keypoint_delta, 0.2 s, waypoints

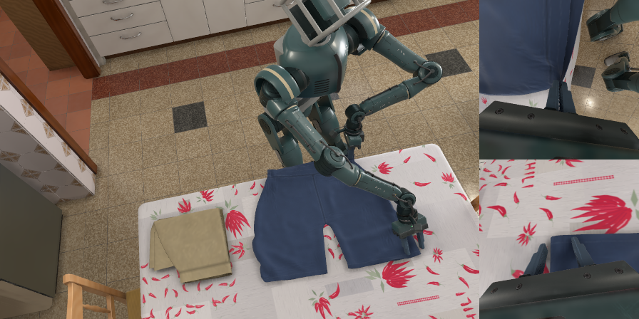R 488 1387 416, 23 74 -63, -94 0 -34, 48. L 318 1375 821, 0 95 -31, -3 31 95, 3. Base. Camera 1404, -9 85 51, 99 11 0

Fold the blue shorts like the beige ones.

R500502500486501495513502505 L499501500501501504501498495 B500500500
